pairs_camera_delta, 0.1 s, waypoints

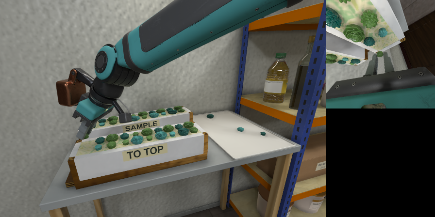R -227 69 457, -54 75 39, -21 33 -92, 18. Camera 334, -5 -94 -33

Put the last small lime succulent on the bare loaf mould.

position x=+1 y=+0 z=+0 rotation rx=-0.1 ry=+0.3 rz=+0.4 grip=-2
